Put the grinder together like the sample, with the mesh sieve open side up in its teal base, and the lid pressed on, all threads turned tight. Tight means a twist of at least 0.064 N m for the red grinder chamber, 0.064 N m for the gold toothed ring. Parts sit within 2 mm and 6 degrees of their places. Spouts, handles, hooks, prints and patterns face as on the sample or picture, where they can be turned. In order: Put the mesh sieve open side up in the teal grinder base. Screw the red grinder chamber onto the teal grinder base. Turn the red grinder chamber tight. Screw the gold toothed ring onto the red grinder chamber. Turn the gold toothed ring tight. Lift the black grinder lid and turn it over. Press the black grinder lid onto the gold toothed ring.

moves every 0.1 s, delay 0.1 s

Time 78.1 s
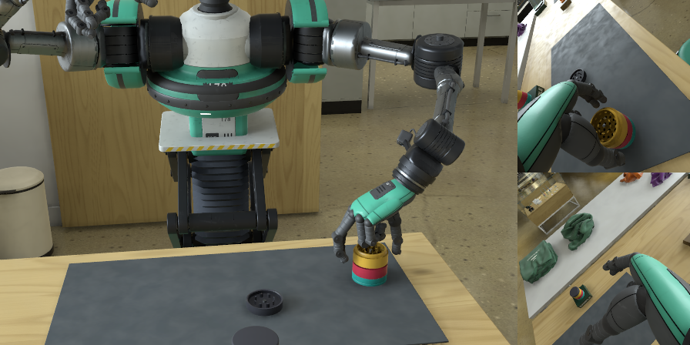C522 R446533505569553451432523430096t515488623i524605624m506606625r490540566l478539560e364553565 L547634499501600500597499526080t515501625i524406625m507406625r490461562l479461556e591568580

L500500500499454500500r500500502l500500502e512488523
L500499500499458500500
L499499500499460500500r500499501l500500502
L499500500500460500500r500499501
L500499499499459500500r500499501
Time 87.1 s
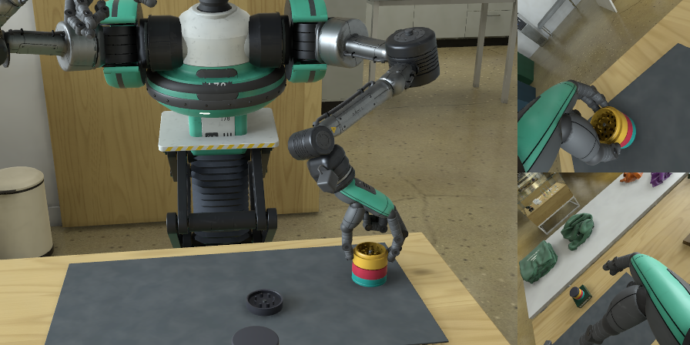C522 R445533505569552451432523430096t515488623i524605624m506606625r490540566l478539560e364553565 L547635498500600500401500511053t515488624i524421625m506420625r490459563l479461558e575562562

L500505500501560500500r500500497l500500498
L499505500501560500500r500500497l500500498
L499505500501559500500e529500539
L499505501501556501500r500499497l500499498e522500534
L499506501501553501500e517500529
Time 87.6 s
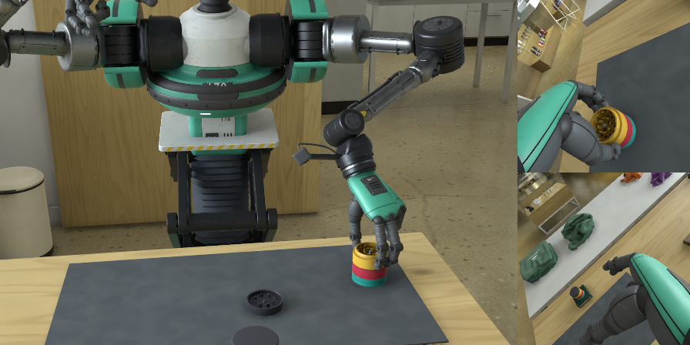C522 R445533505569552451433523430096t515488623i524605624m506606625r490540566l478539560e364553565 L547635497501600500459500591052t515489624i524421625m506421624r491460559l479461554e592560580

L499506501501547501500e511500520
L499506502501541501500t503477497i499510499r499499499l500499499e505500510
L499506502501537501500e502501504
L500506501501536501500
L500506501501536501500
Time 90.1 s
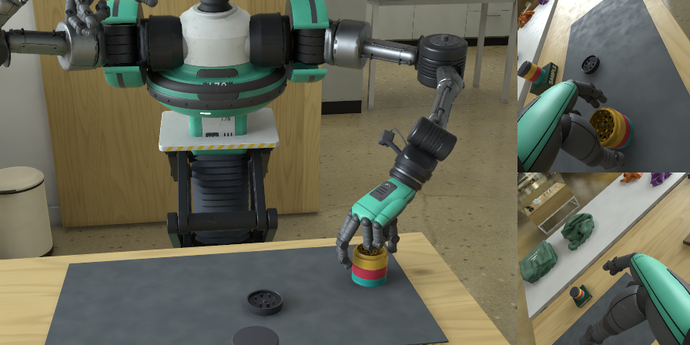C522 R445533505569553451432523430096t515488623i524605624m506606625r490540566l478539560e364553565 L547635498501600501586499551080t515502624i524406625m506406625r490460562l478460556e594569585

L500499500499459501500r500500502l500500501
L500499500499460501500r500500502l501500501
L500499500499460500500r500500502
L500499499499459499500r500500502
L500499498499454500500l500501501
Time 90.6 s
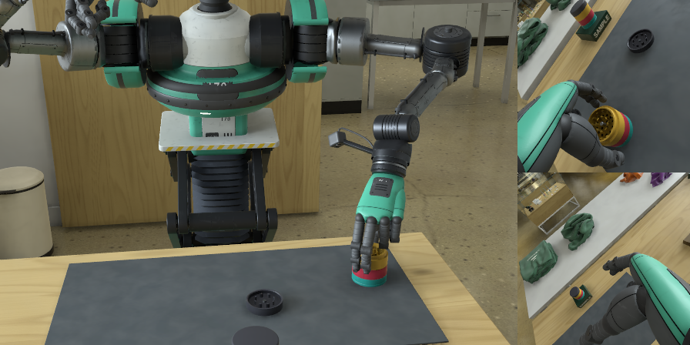C522 R445533505569553451432523430096t515488623i524605624m506606625r490540566l478539560e364553565 L547635499500600501531499595080t515501624i524406625m506406625r490460565l479460559e598566592

L501499498499447500500e488501476
L501499498499443500500
L501498498499441499500
L501499499500440499500
L500500499501439499500e464507457
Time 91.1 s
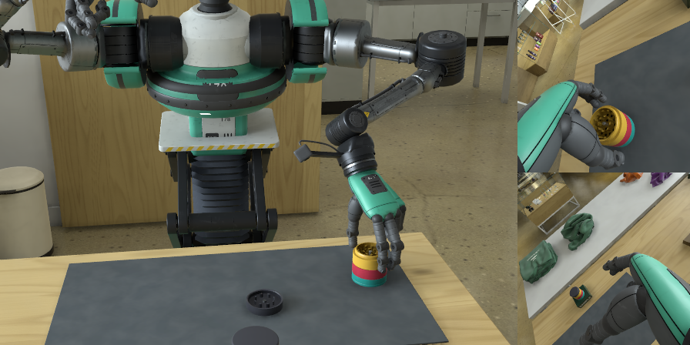C522 R445533505569553451432523430096t515488623i524605624m506606625r490540566l478539560e364553565 L547635498499600499444500583080t515501624i524406625m506406625r490460566l479461560e591568580

L500500500501439500500
L500499500500440499500t500498500i500502500m500501500
L500500501501440499500t500495500i500506500m500505500e461502469
L499501501502441500500t500495500e461488471
L500498500501456500500t500496500i500502500m500502500e471485480
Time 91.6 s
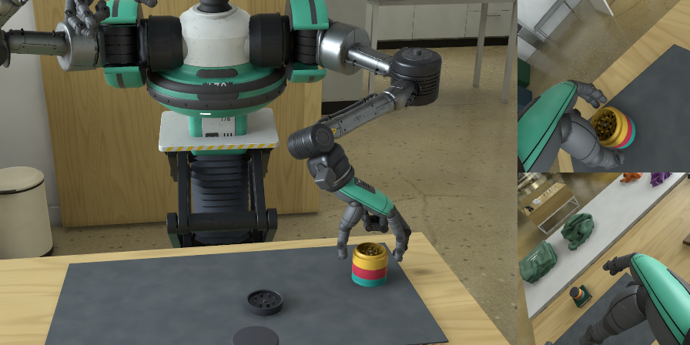C522 R445533505569553450432523430096t515488623i524605624m506606625r490540566l478539560e364553565 L547635498500600499400500493075t515498624i524408625m506408625r490460566l479461560e574572562

Lt500499500i500501500m500501500
L500499501500495500500
hold
L500500500
Lt500499500i500502500m500501500
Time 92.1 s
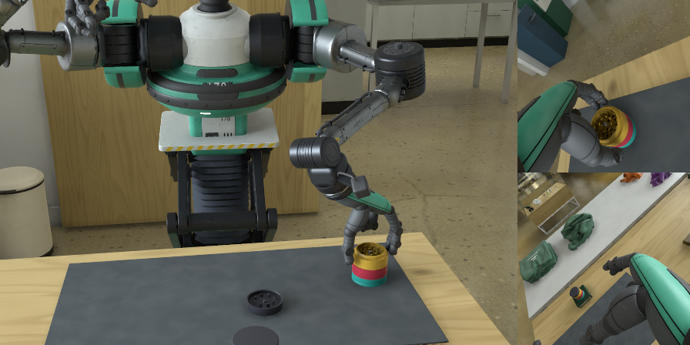C522 R445533505569553450432523430096t515488623i524605624m506606625r490540566l478539560e364553565 L546634498500600500411500455069t515495624i524411625m506411625r490460566l479461560e566568557

Lt500493500i500508500m500507500
L501500501t500488500i500513500m500512500e500495500
Lt500488500i500511500m500512500e500493499
L501501500t500499500i500501500m500499500
L500502500500515500500t501485498i499505499m500503498r500500498l500499498e507493504
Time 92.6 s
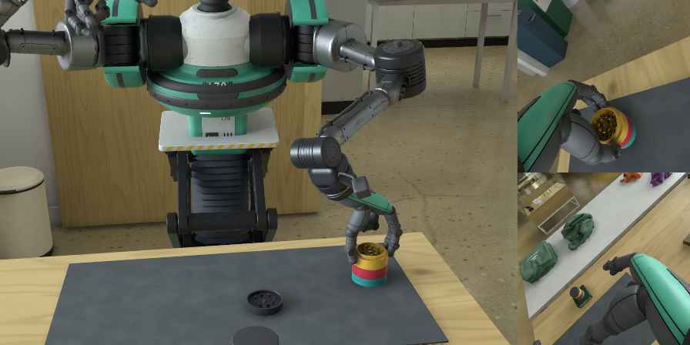C522 R445533505569553450432523430096t515488623i524605624m506606625r490540566l478539560e364553565 L547635498500600500411500455054t515489624i524420625m506420626r490460566l479461560e566567556

L500502499500536500500t502471495i498512498m500510497r500500497l501500497
L501502500501551500500t502466493i498516498m500515497r500500497l501499497
L501503500501555500500t503468493i498517498m500515497r500500497l501499497e531488522
L501504500501555500500t503465492i498520497m500518496r500500497
L500505500501555500500t503465491m500517496r500500497l500500498
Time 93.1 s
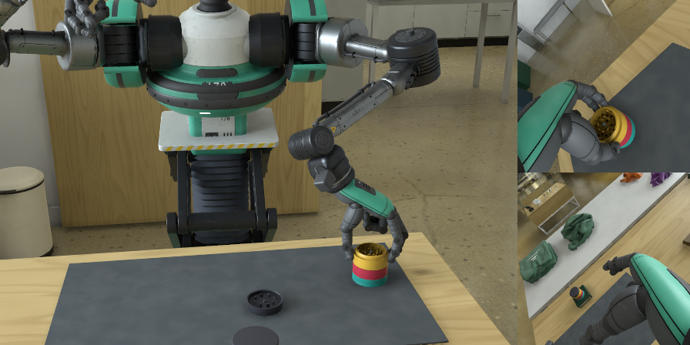C522 R445533505569552450432523430096t515488623i524605624m506606625r490540566l478539560e364553565 L547635498500600500401500515052t515487624i524420625m506419625r490460562l479460556e575562562

L500505500501555500500r500500497l500500498
L500506500500555501500
L500507500500555501500i498518497r500499497l500499498
L499508500501555501500t503466492m500516496l500499498e522500533
L499508500501552500500
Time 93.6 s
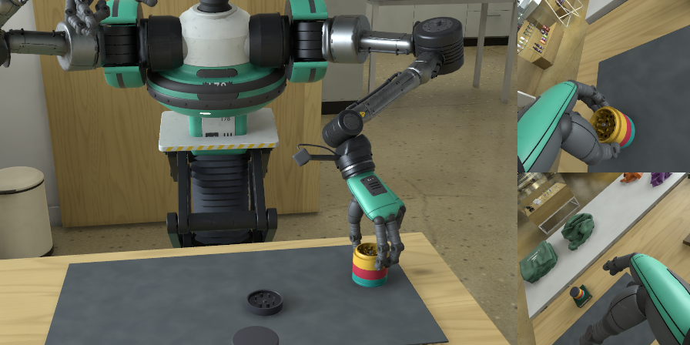C522 R445533505569552451433523430096t515488623i524605624m506606625r490540566l478539560e364553565 L547635498500600500456500590052t514487624i524421625m505420625r490460558l479459553e591561580

L499508500501547500500t504468493i499516498m501514497r499499499l500499499
L499508501501543501500
L499508501502539501500t506469494i499515498r500499499
L499508501502537501500i498514498r500498499
L499508500501536501500t506469494m500513498
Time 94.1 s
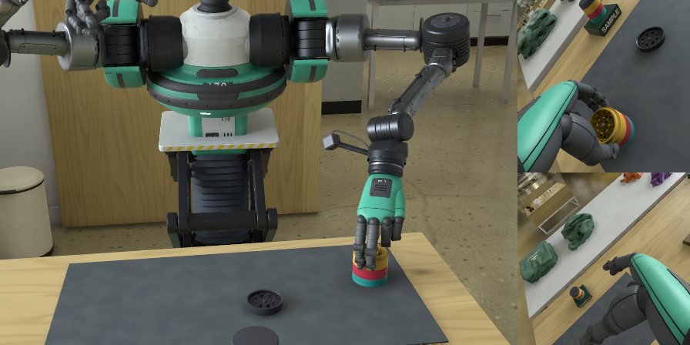C522 R446533505569552450432523430096t515488623i524605624m506606625r490540566l478539560e364553565 L547635498501600500534500594052t513488624i524422625m506420625r490458556l478458551e596560589

L499508500501538501500e496519491
L498508501501540501500e494527489
L498508501502543501500e489528482
L498508501502549501500
L498508502502554501500t500468494m501510498
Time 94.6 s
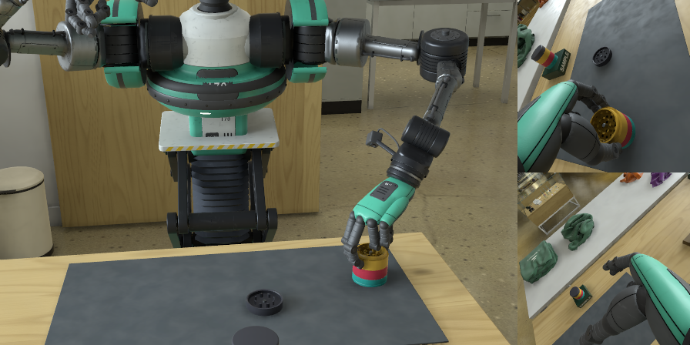C522 R446533505569553450432523430096t515488623i524605624m506606625r490540566l478539560e364553565 L547635497501600499585500552052t517489624i524422625m505422625r490457556l478458551e594568585

L499507502502556500500
L501507502502556500500t497467493
L502507502502556500500e455503457
L502507502502548500500t496468492i499516497m501512497e458498465
L502506501501529500500t495467492i499517497m501513497
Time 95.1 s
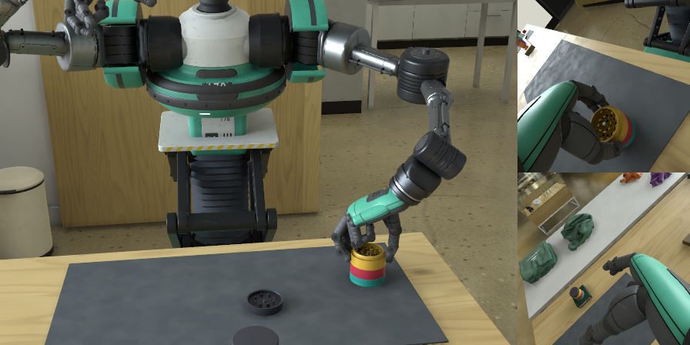C522 R445533505569552450432523430096t515488623i524605624m506606625r490540566l478539560e364553565 L546635498500600499592500462051t520487624i523421625m505421625r490457556l478458551e578573565

L501506501
hold
hold
L501505501t497480497i499511499m501509499
L501503501t500497500i500502500m500502500
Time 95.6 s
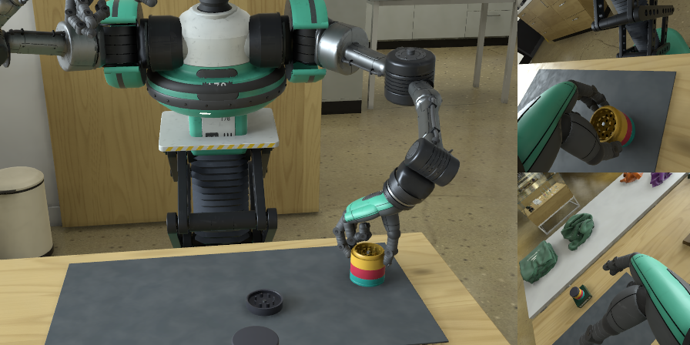C522 R445533505569552450432523430096t515488623i524605624m506606625r490540566l478539560e364553565 L546635498499600499580500440051t518487624i524420625m505420625r490457556l478458551e572572561

L501501501t500501500i500499500m500499500
L501500501501497499500t500501500i500498500m500499500
L501500500501477499500t500501500i500498500m500498500
L500499501500455500500t500502500i500498500m500498500e538497532
L500498502500443500500t500507500i500493500m501493500r500502502l500501502
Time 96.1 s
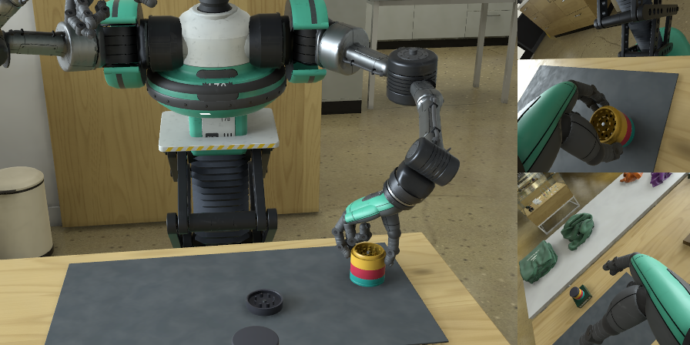C522 R445533505569553451432523430096t515488623i524605624m506606625r490540566l478539560e364553565 L546635498501600500586499449057t517490624i524418625m504418625r490457556l478458551e575572563

L500496502499443501500t499511500i500488500m501487500r500501504
L498493501499457501500t498509500m501489500r500502507l501502505
L497489499500474501500m501495500l500501503
L493482497500482501500r500500503e508489511
L488478494500481501500t499500500r500500502l501501503
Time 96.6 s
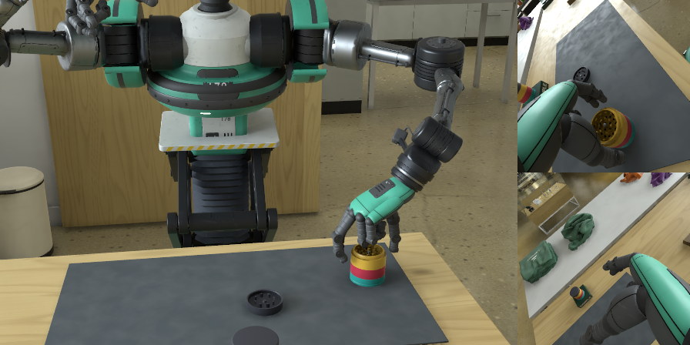C522 R446533505569553451432523430096t515488623i524605624m506606625r490540566l478539560e364553565 L546633498501600500597499525080t516501624i524406625m506405625r490459562l478460555e591570580

L478479491499480500500r500500502
L470485488500480500500r500500502l501501503
L464492485500480500500r500500502
L462498483500479500500r500501501e489490484
L461504483499479500500e485490480
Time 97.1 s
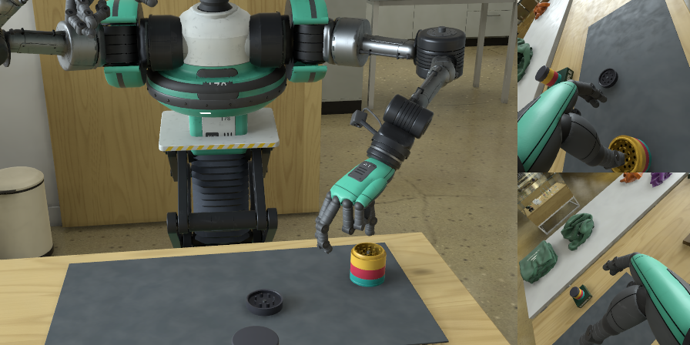C522 R445533505569553450432523430096t515488623i524605624m506606625r490540566l478539560e364553565 L535624493500600500583500556080t515501624i524405625m506405625r490459565l479461559e591565579

L463506483499480500500e482491478
L464509484499480500500e479492477
L464512485499479500500
L464514484499479500500
L466515484500479500500
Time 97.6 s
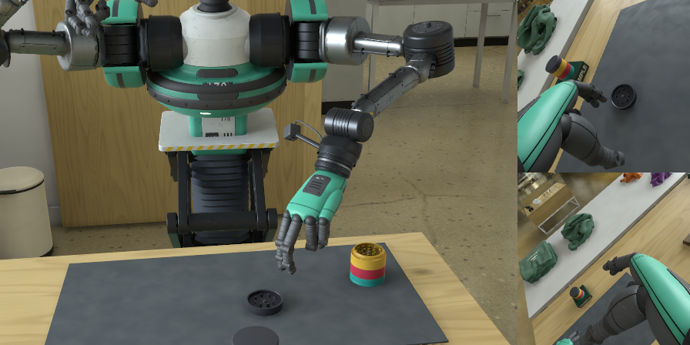C522 R445533505569553450432523430096t515488623i524605624m506606625r490540566l478539560e364553565 L516628484500600500558500581080t515501624i524405625m506405625r490460566l479461559e581560568

L470516486500479500500
L475516489499480500500
L483513493499482500500e478502486
L491510496499486500500e485502491
L497504498499492500500
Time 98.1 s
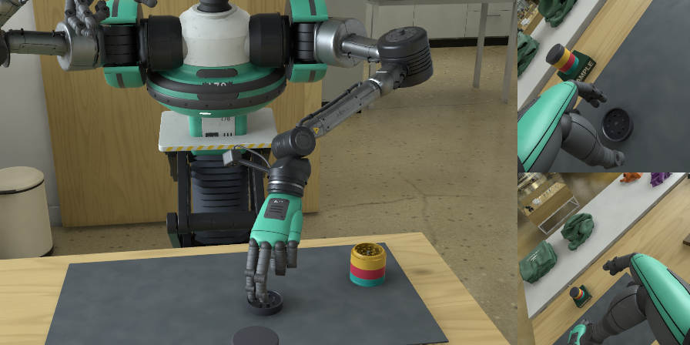C522 R445533505569553450432523430096t515488623i524605624m506606625r490540566l478539560e364553565 L501636478500600500527500596080t515501624i524405625m506405625r490460566l479461559e568562557

L499502500500497500500
hold
hold
L500504499
L500508498
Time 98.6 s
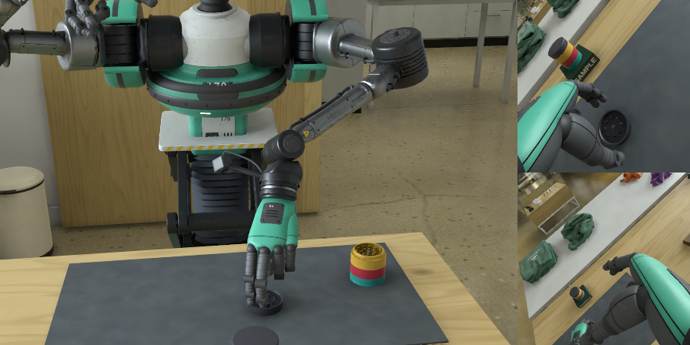C522 R445533505569553451432523430096t515488623i524605624m506606625r490540566l478539560e364553565 L500637477500600500520500598080t515501624i524405625m506405625r490460566l479461559e566562556

L500512498
L501513498t500497500i499503500m500503500
L500511499t500492500i499509500m500509500
L500507500t500488500i500512500m500512500
Lt500488500i500512500m500512500
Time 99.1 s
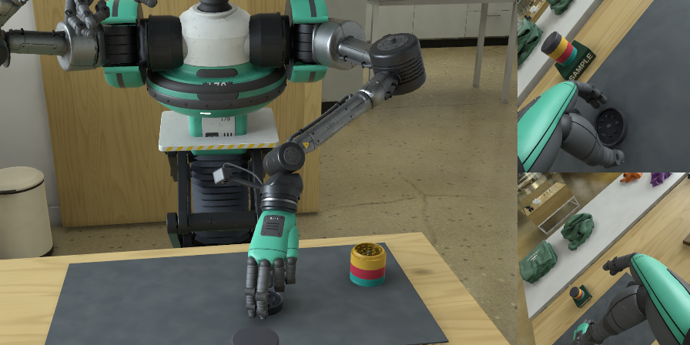C522 R445533505569553451432523430096t515488623i524605624m506606625r490540566l478539560e364553565 L501642476500600500520500598073t515497624i523409625m506409625r490460566l479461559e565565555

Lt500489500i500512500m500512500
Lt500502500i500505500m500501500
Lt500497500i500500499m500501500
Lt500488499i500502500m500503499r500499498l500499498
L500498500t501481498i499505500m500507499r500500497l501500497
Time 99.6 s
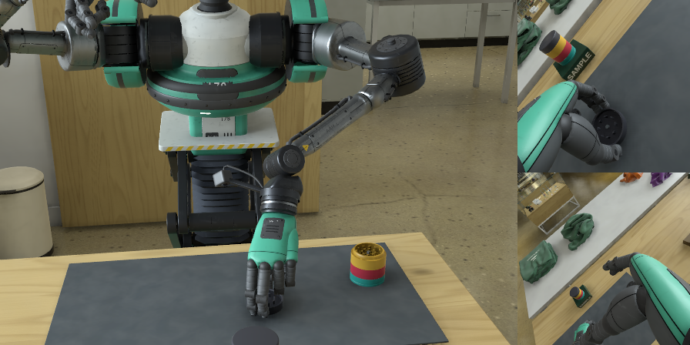C522 R445533505569553451432523430096t515488623i524605624m506606625r490540566l478539560e364553565 L501643476500600500520500598056t515491625i524421625m506419625r490460566l479461559e565565555

L500495500i499507499m500508498r500500497l501500497
L502489501500499501500t501482498i499510499m500511498r500500497l501500498
R500500500t500503501i500494501m500497500 L504484503499499504500r500500497l500500498
R502504499503498498500t500508501i500492501m500492500 L507481506497500510500r500500497l500500498
R506509497506495497500t500511501i500493500m500489500 L509480508494500516500r500500497l500500498e531498520
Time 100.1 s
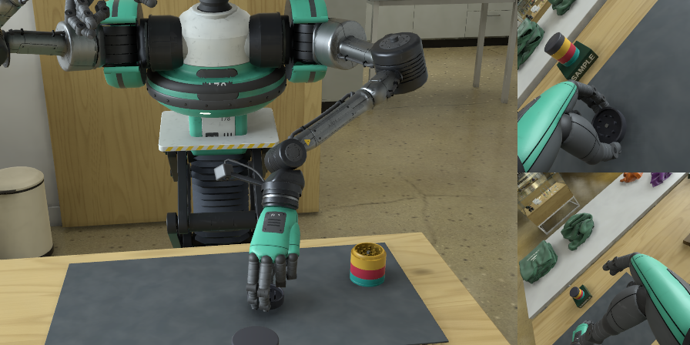C522 R445533505569553451432523430096t515488623i524603625m506606625r490540566l478539560e364553565 L501640477498600500519501598053t515488624i524421625m506420625r490460561l479461555e567564557

R512519494508492495500t500506500i500495500m500495500 L512480509494500519500
R517528491510491494500t500502500i500499500 L512481509494500520500t501481497r500499497l500499498
R521537488511491493500t500505501i500496501m500497500r500500499l501500499 L512482510494500520500
R525541487511490493500t500502500i500499500m500498500r500501500l501500500 L512483510493500520500
R527543487510490493500t500503500i500498500m500499500 L513483511493500520500
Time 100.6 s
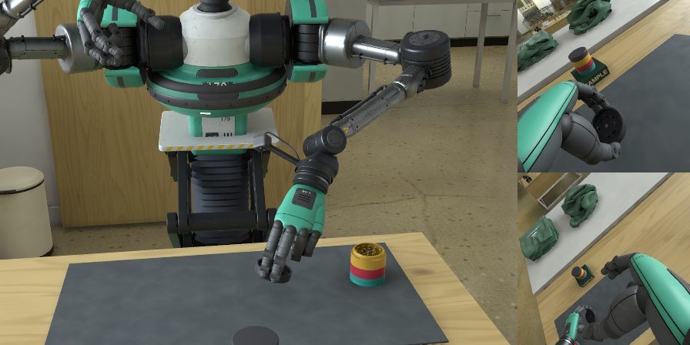C522 R452544502579552468444539427082t515499625i524595626m506596625r490540566l479539560e364558564 L505630481468594489517517597052t515488624i524421625m506420625r490459557l479460552e583566569

R528544488510490492500t500499500i500501500m500499500 L514484511494500520500r499499499l500499499
R528543488510491492500 L514484511494500519500
R529543488510491492500 L513485511494500520500
R530543489510491492500 L513486511494500520500r500498499l500499500
R530543489510491491500 L513486511494500520500
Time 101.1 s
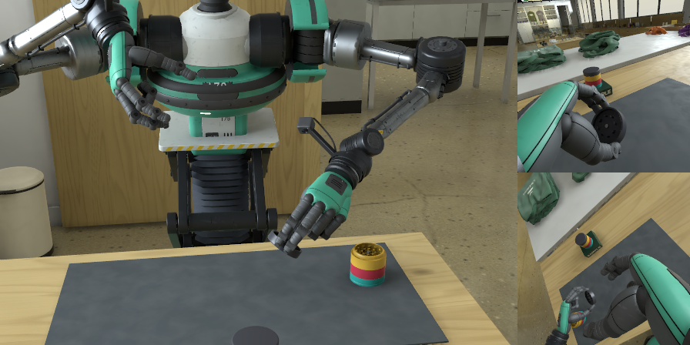C522 R467566496589545491463558428080t515500625i524594626m506594625r490541566l479539560e369569559 L511621486439576478507534594052t515488624i524421625m506420625r490458556l478459551e593572584

R530542490509491491500 L513486512494500520500
R531541490509491490500 L513486512494500520500
R533540491509492490500e521521489 L514487511493500520500
R535540492509492490500 L514487511493500520500
R537538493509492490500 L514487511494500520500
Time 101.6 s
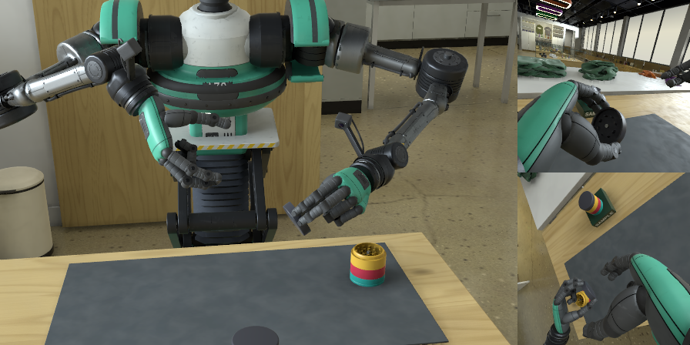C522 R484587492595529512486575435080t515500625i524594626m506594625r490541566l479539560e378581554 L517612492417548470494545589052t515488624i524421625m506420625r490457556l478458551e598581597

R538536495509492490500 L513487511494500520500
R537530498509493490500 L511489511494500520500
R534523501509493490500 L509491509494500520500
R526513502507494490500 L507494507495500517500
R516506502506495492500 L504496504495500513500
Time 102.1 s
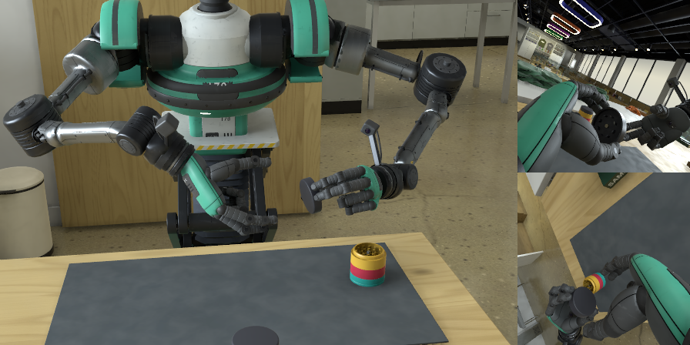C522 R502604491595509529508585448080t515500625i524594626m506594625r490541566l479539560e393592549 L524605497407513466477550584052t515488624i524421625m506420625r490457556l478458551e598585602

R507501502 L501498502497500508500
R502500501
R500499500500500500500
hold
hold
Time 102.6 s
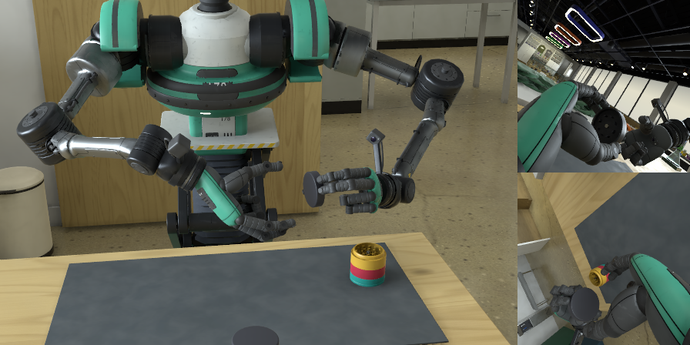C522 R507605492594500534517587453080t515500625i524594626m506594625r490541566l479539560e398595549 L525604498406500466470550581052t515488624i524421625m506420625r490457556l478458551e597587602

R508500503
R516500506
R524499509
R527499510500501500500t500501500i500499500m500497500
R522500508t500507500i500493500m500492500
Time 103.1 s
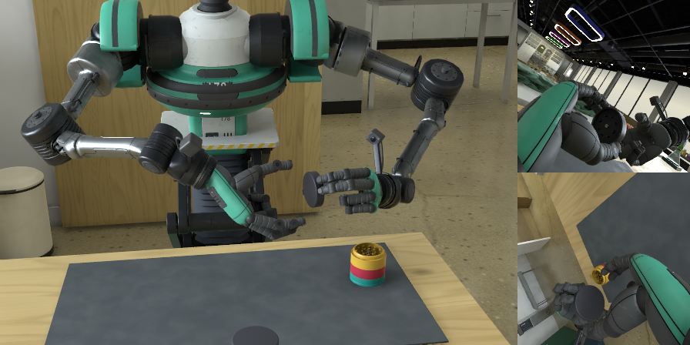C522 R512605494594500534517587453080t515500625i524594626m506594625r490541566l479539560e401595548 L525604498406500466470550581052t515488624i524421625m506420625r490457556l478458551e597587601

R514500506t500510500i500489500m500488500
Rt500510500i500490500m500488500
R502499501t500509500i500490500m500488500
Rt500509500i500490500m500495500
Rt500502499i500501499m500499499r500500499l500500499
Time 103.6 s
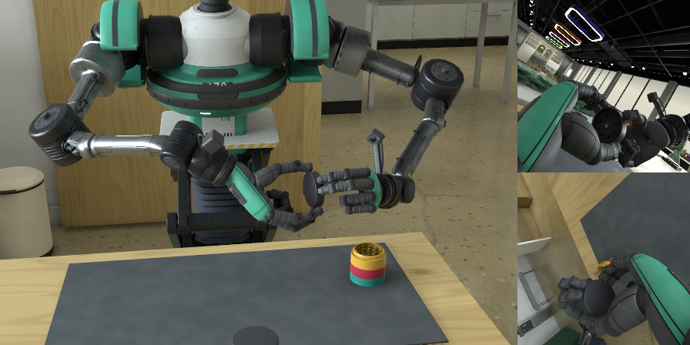C522 R519605496594500533516587453056t515510625i524581626m506580626r490541566l479539560e404595547 L525604498406500466470550581052t515488624i524421625m506420625r490457556l478458551e597587601

Rt500511499i499499499m500495498r500500497l500500497 Lt502486498i499507499m500508498
Rt501519497i499494499m500491497 L501500501t501495500i500502500m500503500
Rt501520498i499492500m500490498r500500497l500500497 L502499501t500501500i500499500m500499500
Rt501523497i500489499m500486497r500500497 L505499502t500501500i500499500m500499500
R499500500499500500500l501501498 L509499503t500501500i500498500m500498500
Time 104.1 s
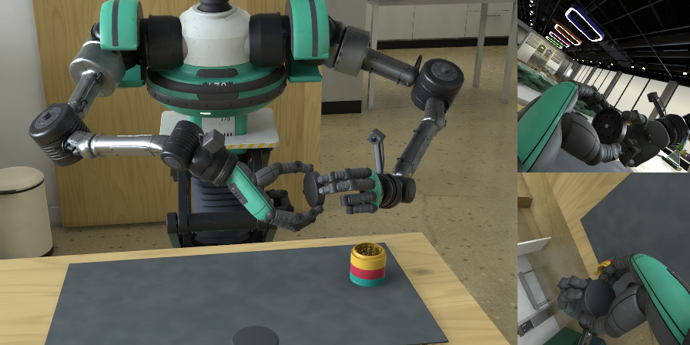C522 R519605496594500533516587453053t515512624i523580625m506580625r490541563l479540556e405595547 L525604498406500466470550581056t515490624i524420626m506419626r490457556l478458551e597587602

R498499500496500502500r500500497l501501498 L517500506t500502500i500497500m500498500
R498499499492500505500l500501498 L526500509500500499500t500505500i500494500m500495500r500501501l500501501
R500499499487499507500t502523497r500500497l500500498 L536499513502500496500t500509500i500489500m500490500r500501502l500500503
R503501499484499508500 L544499515503500492500t500511500i500487500m500487500r500502506l500501504
R507502499483498509500i498490499r499501498l500500498 L547498516504500488500r500501504l501503504
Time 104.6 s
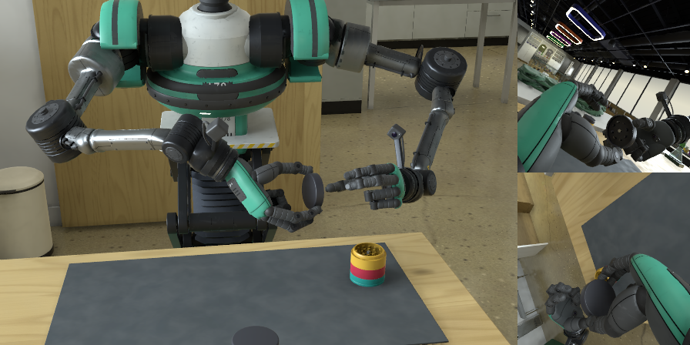C522 R519606495594511533511581442053t515512624i524579625m506579625r491540559l479541553e404593546 L538604502406504466472550582072t515497624i524410626m506410626r490458558l478459553e600582607

R511502500483498510500 L548498516505501486500r500503504l501502505
R513503501483497510500 L547497516505501485500r500502504
R514503502484496510500r500501499l500501499 L547498516505500485500
R513503502484495510500 L543497515505500485500l501500502
R513503502484495510500 L537497513505500485500r500499501
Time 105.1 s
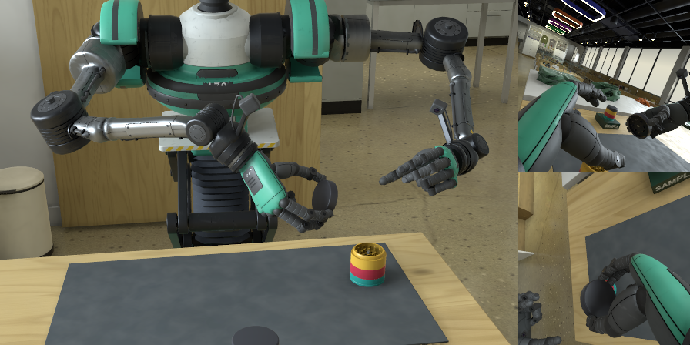C522 R524608495588536531503561421053t515512625i523579625m506579625r490542557l478541551e407588543 L562604511410530468485547587085t515503624i524403626m506403626r490461564l478461559e603567620

R512503501484495510500 L525497509504500487500r500499501
R513502501484494510500 L516498505503500490500r500499501
R513503502485493510500 L507499502502500494500
R513503502485493510500
R513504502485492510500
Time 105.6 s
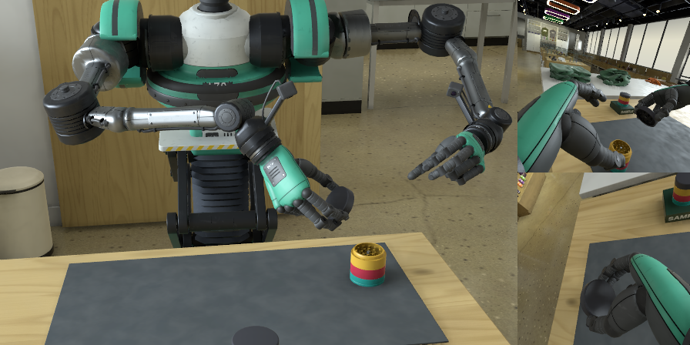C522 R530611496576559527504538407053t515511625i523579625m506579625r490542556l478542551e414583541 L572604515417547470493544590085t515503624i524403626m506403626r490460566l479461560e603560626

R513504502486492510500
R513504502487491511500
R513504502487491511500
R513505502487490511500
R513506502487490511500
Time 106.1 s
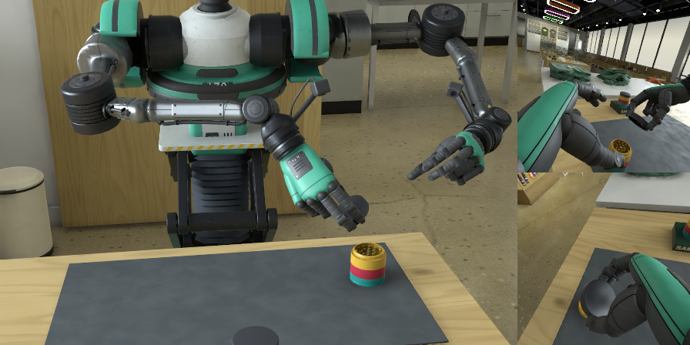C522 R536614497560577521514516402053t515511625i523579625m506579625r490542556l478542551e422578539 L572604515417547470493544590085t515503624i524403626m506403626r490460566l479461560e603560626

R512506502488489511500
R512506502489489512500
R512506502490489512500
R512507503490489512500
R511508502490488512500
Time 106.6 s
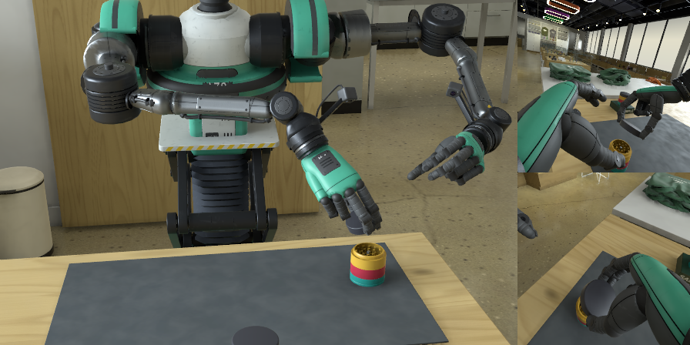C522 R542618497539591514532501405053t515511625i523579625m506579625r490542556l478542551e432573540 L572604515417547470493544590085t515503624i524403626m506403626r490460566l479461560e603560626

R511509502491488512500
R510509502492488512500
R509510502492487512500
R507509502493487513500
R505509501493487513500
